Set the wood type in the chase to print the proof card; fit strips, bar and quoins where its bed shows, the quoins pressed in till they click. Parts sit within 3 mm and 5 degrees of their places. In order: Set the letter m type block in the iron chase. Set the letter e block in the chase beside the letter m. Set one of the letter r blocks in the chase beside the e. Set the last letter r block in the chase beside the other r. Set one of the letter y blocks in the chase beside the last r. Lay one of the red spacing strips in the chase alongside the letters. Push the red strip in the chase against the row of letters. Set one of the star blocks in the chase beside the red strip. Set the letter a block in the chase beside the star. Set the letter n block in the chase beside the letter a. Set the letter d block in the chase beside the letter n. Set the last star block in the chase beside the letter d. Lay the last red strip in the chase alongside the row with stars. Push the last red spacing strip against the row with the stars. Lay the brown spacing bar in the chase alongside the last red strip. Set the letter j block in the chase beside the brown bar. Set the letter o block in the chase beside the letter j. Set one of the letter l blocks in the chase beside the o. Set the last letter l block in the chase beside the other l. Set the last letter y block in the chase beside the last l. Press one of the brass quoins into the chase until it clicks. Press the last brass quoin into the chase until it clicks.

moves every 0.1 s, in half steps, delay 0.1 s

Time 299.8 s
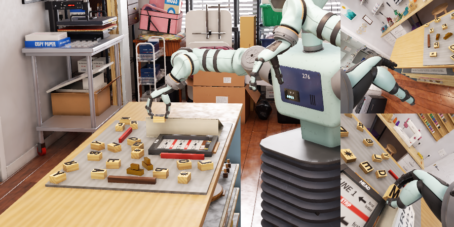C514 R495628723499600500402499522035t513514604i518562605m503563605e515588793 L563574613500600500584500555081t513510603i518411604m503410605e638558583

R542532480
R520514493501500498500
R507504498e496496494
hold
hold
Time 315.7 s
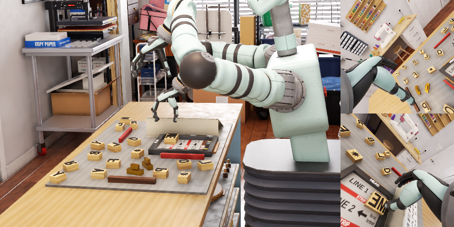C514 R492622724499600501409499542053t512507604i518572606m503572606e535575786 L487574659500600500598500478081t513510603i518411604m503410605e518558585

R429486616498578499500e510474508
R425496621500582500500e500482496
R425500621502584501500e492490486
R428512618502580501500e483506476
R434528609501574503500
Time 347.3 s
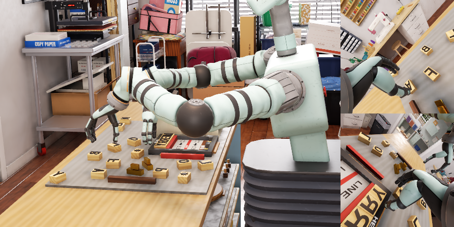C514 R478634689502600501469501405052t512507605i518572606m504572605e528599767 L450619648500600500597500477053t513494605i518428606m504428606e515587582

R458514471499516504500
R483510489
R496502499
hold
hold
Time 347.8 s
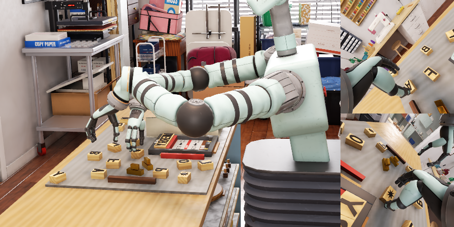C514 R472637684501600500463500407052t512507605i518572606m504572605e527600761 L451618648500600500597500477053t513494605i518428606m504428606e516587582

R504510501t500501500i500498500m500497500
R504520501t500503500i500496500m500495500
R503518503m500495500
R503510503499502502500t500503500i500496500m500495500
Rt500503500i500495500m500495500
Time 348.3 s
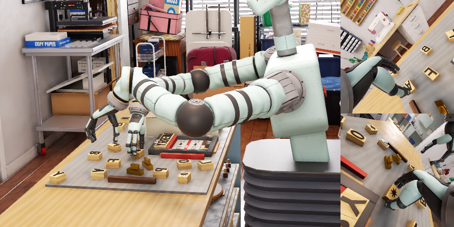C514 R472641684500600500462500407045t513510605i518568606m504567605e527602762 L451619648500600500597500477053t513494605i518428606m504428606e516587582

Rt500503500i500495500m500495500
R502498501t500503500i500495500m500495500
Rt500504500i500494500m500495500
Rt500499500i500494500m499500500
R504494501t500501500i500499500m500499500
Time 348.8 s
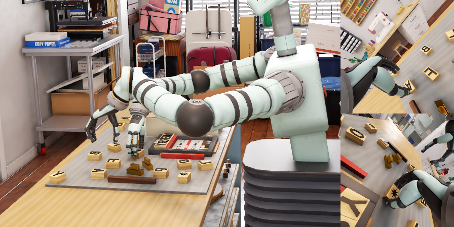C514 R472641684500600500462500407037t513511605i518561606m503561606e527602761 L451619648500600500597500477053t513494605i518428606m504428606e516587582

R504482501t500506499i500497499m500498499
R507468505500502500500t501512498i500495498m500496499
R519458516500516500500t501513498i500493498m500496499
R540456530500536500500
R569470555500566500500i500492499m500495499
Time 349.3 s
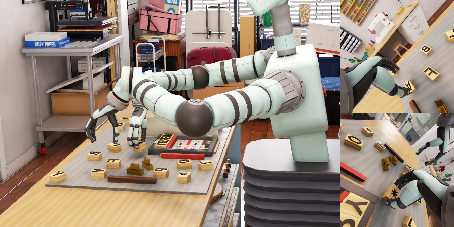C514 R476633688499600500450500414036t513513605i518561605m503561605e528597769 L450619648500600500597500477053t513494605i518428606m504428606e516587582

R593486575501590498500e535472593
R603496583501600498500
R604498586501602498500
R599496582500600500500
R591498574500594500500
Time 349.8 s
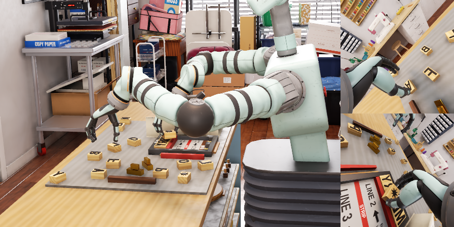C514 R502632709500600499401500486035t513512605i518560605m503561605e536587787 L451618648500600500597500477053t513494605i518428606m504428606e516587582

R567502554503568499500
R539504532503538499500
R518502515503518499500
hold
hold
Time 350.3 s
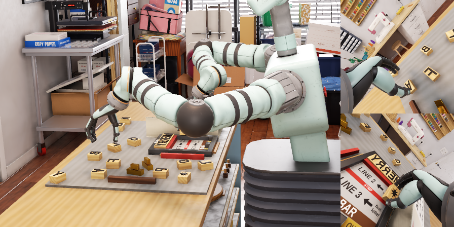C514 R512633718499600500402499522035t513512605i518560605m503561605e536578787 L451619648500600500597500477053t513494605i518428606m504428606e515587582

R502498501501500498500
hold
hold
R502504501503498499500
R502510501507498498500
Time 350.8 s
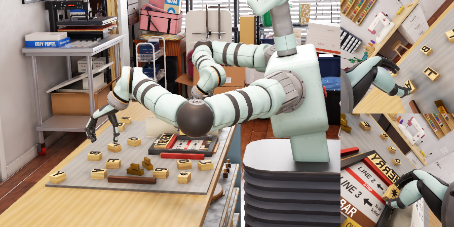C514 R512634718501600501402500521035t513512605i518560605m503561605e535579786 L451619648500600500597500477053t513494605i518428606m504428606e515587582

R501512503505500498500
R503514503
R503518503
R503518503
R503510503
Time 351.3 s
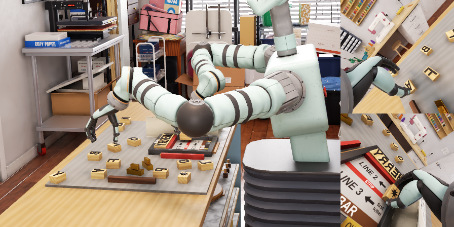C514 R512639718502600503402501521035t513512605i518560605m503561605e535582786 L451619648500600500597500477053t513494605i518428606m504428606e515587582

R504504501
R504500501
hold
hold
R502498501t500509499i499494499m501496499 L497498497
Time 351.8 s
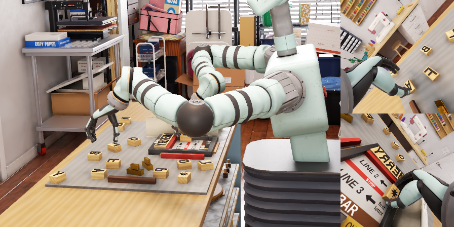C514 R512640719502600503402501521035t513512605i518560605m503561605e535582786 L451619648500600500597500477053t513494605i518428606m504428606e515587582

Rt500503500i500498500m500499500 L493500491500498500500
R504498501t500499500i500501500m500501500 L488516487
Rt500499500i500501500m500501500 L485538483500498500500
R502488501t500498500i500502500m500502500 L485560483500498500500
R502472501t500498500i500502500m500503500 L488572487500498500500
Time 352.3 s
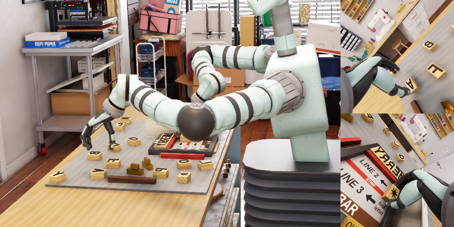C514 R512639719502600503402501521039t513510605i518562606m503562606e535582786 L447627644501600500598499478053t513494605i518428606m504428606e516591581

R501444503500498500500t500495500i500507500m500507500 L494556493
R498418510500496500500t500495500i500509500m500509500e516452515 L501530498
R482416540500486500500t500497500 L504510501
R461428577497474501500
R442456610496466500500t500501500
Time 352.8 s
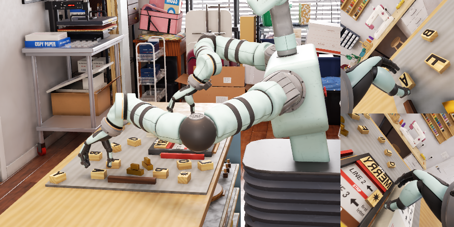C514 R507621727501600502401501510053t513506605i518571606m503572606e545574798 L446636643501600500598499479053t513494605i518428606m504428606e517596581

R430482630497458501500
R426496634497456501500
R432498626499458502500
R451498593499468504500
R470498555499480504500
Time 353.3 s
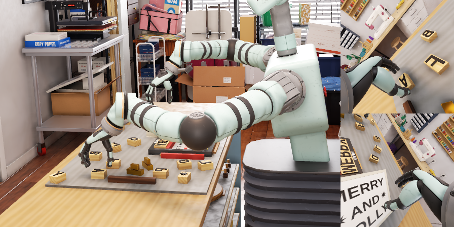C514 R489619759501600499403501474053t513507605i518572606m503572606e567583814 L446636643500600500598499479053t513494605i518428606m504428606e517595581

R486498525501490503500
hold
hold
hold
hold
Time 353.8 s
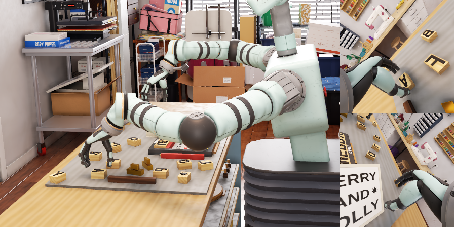C514 R487619762500600500405500470052t513507605i518572606m503572606e568583814 L446636643501600500598499479053t513494605i518428606m504428606e517595581

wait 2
L501498498
hold
L503496499
hold
R503498499
Le500518504
Le498530510
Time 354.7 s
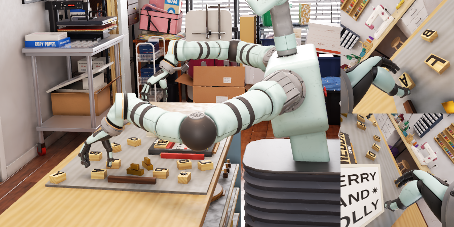C514 R487619762500600500405500470052t513507605i518572606m503572606e568583814 L446636643500600500598500479053t513494605i518428606m504428606e517597581

R503496499 L503500499t500498500i500502500m500503500e500534511
L502512501499498502500t500496500i500504500m500505500e501530509
L502522501t500496500i500504500m500505500
L504520500t500496500i500505500m500505500
L503510499t500496500i500505500m500505500
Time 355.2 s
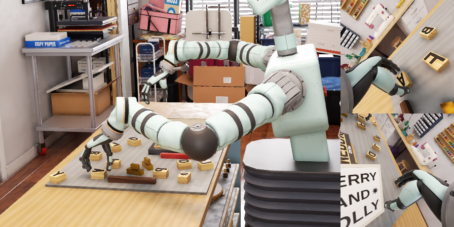C514 R487619762500600500405500470052t513507605i518572606m503572606e568583814 L446640643500600500598500480044t513490605i518432606m504433606e518603582

Lt500496500i500505500m500506500
Lt500496500i500506500m500506500
L502498501t500499500i500506500m500503500
Li500501500
Lt500494499i500502499m500502499
L504494501t500489499i500504499m500503499
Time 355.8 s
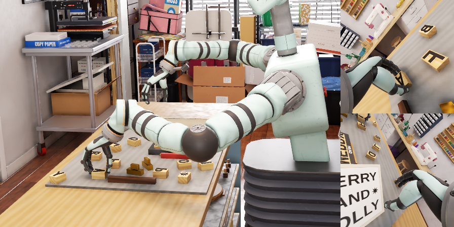C514 R487619762500600500405500470052t513507605i518572606m503572606e568583814 L445641643500600500598500480038t513488605i518438606m504438606e518603582

L507482505500502500500t500487498i500507498m500504498
L515468512502508501500
L533452530502522501500t501488498i499508499m500506499
L555446551500540500500
L578462575500562500500
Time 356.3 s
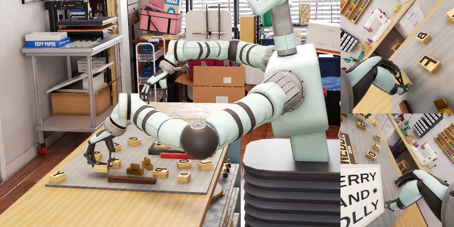C514 R487619762500600500405500470052t513507605i518572606m503572606e568583814 L450633648499600500595501468035t513486605i518438605m504438605e518600581

L593484592500580500500
L600494601501596498500
L603496605501606498500e474530546
L605498605501610498500e466534564
L605498605501612498500e459530583
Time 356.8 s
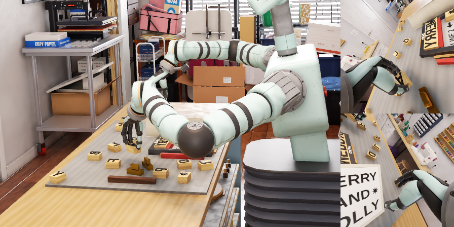C514 R487619762500600500405500470052t513507605i518572606m503572606e568583814 L476631674500600499539500408035t513487605i517439605m504439606e513605590

L605496605501612498500e454524602
L605496605501612498500
L599496599503614499500
L590496589503612499500
L569496565500610500500
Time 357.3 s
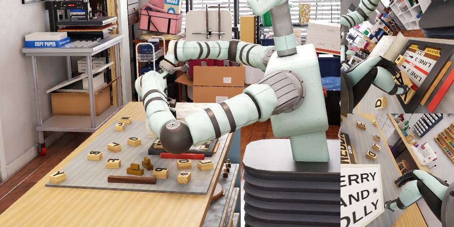C514 R487619762500600500405500470052t513507605i518572606m503572606e568583814 L503631702500600500438500421035t513487605i517439605m504439606e502607622

L544496541500608500500
L524496520501600498500
L510498506500588500500
L503500499502568501500
L499502497502548501500e498454532
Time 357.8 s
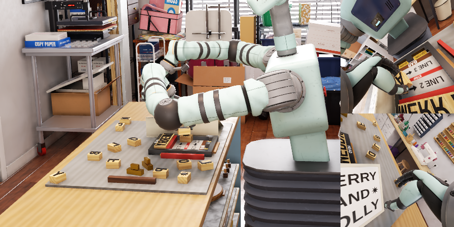C514 R487619763500600500405500470052t513507605i518572606m503572606e568583814 L511631711500600500400500503035t513487605i517439605m504439606e500598645

L500506496501526503500e496458516
L501508496499512502500
L503506497
hold
hold
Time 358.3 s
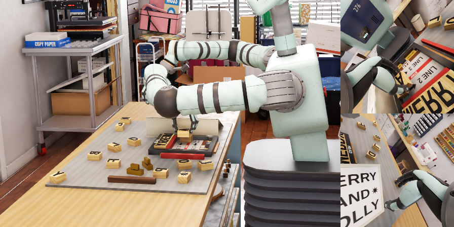C514 R487619762500600500405500470052t513507605i518572606m503572606e568583814 L511633710500600500402500521035t513487605i517439605m504439606e500593647

hold
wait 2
L502498494
hold
hold
L503496497
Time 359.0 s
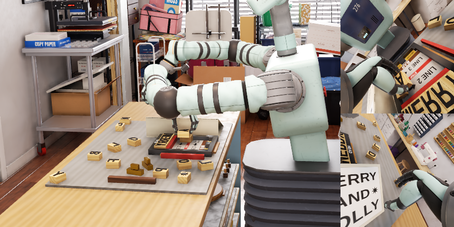C514 R487619762500600500405500470052t513507605i518572606m503572606e568583814 L511633710500600500402500521035t513487605i517439605m504439606e500593647

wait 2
L503502497502504501500t499488498i500507498
L504506495504506500500
L504508495
L503512497502500501500
L505518504
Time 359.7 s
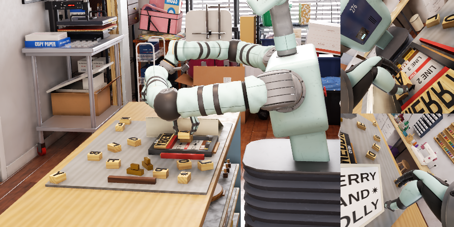C514 R487619762500600500405500470052t513507605i518572606m503572606e568583814 L511635710500600502403499523035t512487604i517439605m504439606e500595646

L504522506
L502516505
L503506503
hold
L503498499
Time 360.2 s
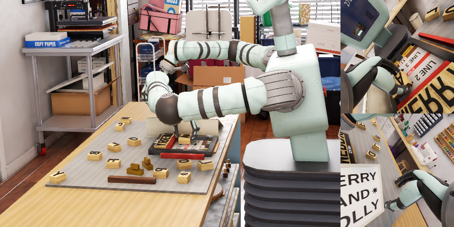C514 R487619762500600500405500470052t513507605i518572606m503572606e568583814 L512639711500600502403499523035t513487604i518439605m504439606e501598648

hold
L503498499
R502496501 Lt500491499i500505500m500504499
R503496510500506500500 Lt500497500i500502500m500501500
R504494527500514500500 L503500499t500501500i500499500m500499500
R508488568500530500500 Lt500501500m500499500
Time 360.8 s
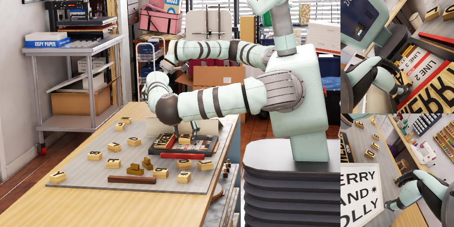C514 R487619766500600500403500475052t513507605i518572606m503572606e569582815 L512640711500600502403499523037t513488605i518438605m504438606e501598648

R511482605500548500500 L503496499t500502500i500498500m500498500
R512476629501560498500 L503490499t500502500i500498500m500497500
R513472642503564499500 L497482497500498500500t500505500i500494500m500493500
R512468644502566501500 L478458489500480500500t500505500i500492500m500491500
R513468642502566501500 L455430483500458500500t500503500m500493499
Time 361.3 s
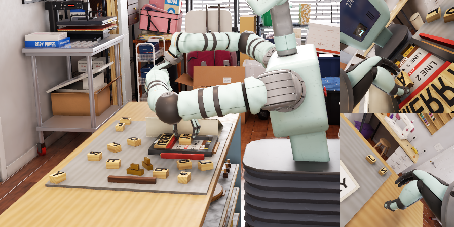C514 R489613801500600499404500529052t513507605i518572606m503572606e583575819 L510635711500600502401499517048t513493605i518432605m504431606e500595646

R512472634503564499500 L420406473500432500500i500496500m500497499
R512480618503556499500 L389392465498412499500
R507486580502538501500 L376396460498402499500
R505492543502522501500 L374412460498402499500
R502494516 L380442462500412500500
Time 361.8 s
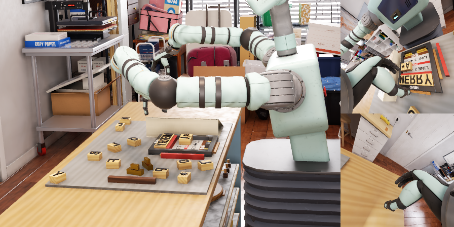C514 R491609828500600499425501566052t513507605i518572606m503572606e584573819 L481610702500600500420500441053t513494605i518428605m504428605e498579630

R501496503 L389468465500430500500e502492490
L420486473500458500500e500508511
L456498485499484502500e499512519
L483502493e500508517
hold
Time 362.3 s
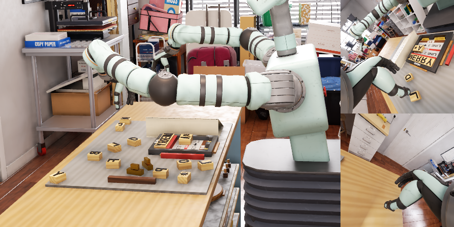C514 R491609829500600500425500567052t513507605i518572606m503572606e584573819 L462606697500600500445500416053t513494605i518428605m504428605e497579630

R503494497
hold
hold
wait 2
R501494496 L503498499
R501494496
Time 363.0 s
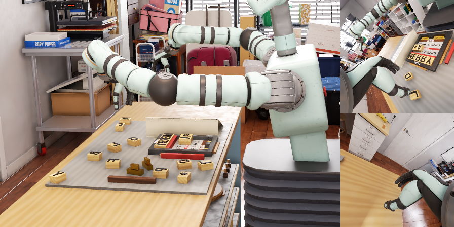C514 R491609829500600500425500567052t513507605i518572606m503572606e584573819 L462606697500600500445499417053t513494605i518428605m504428605e498579630

hold
hold
B499499503
B496494513
B492488527
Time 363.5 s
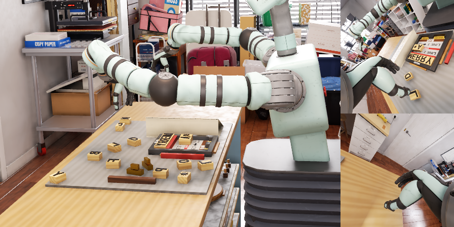C514 R489609827500600500424500565052t513507605i518572606m503572606e583573819 L462606695500600500446500416053t513494605i518428605m504428605e499579629

B489482541
B486476552
B483472561
L502498501 B482469568
B482468572
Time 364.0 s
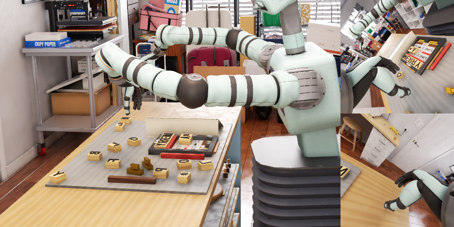C514 R473609812500600500413500548052t513507605i518572606m503572606e565573823 L473606677500600500465500406053t513494605i518428605m504428605e523579620

B481468572
B482469569
B483472563
B485476554
B488481543
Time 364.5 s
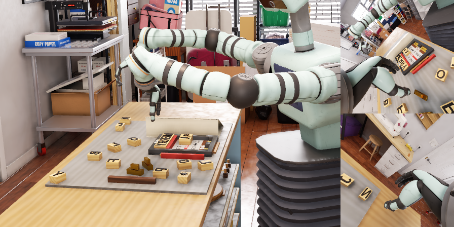C514 R457609789500600500403500525052t513507605i518572606m503572606e544573822 L491606658500600499489499401053t513494605i518428605m504428605e553579616

B492486531
B496493516
hold
hold
hold
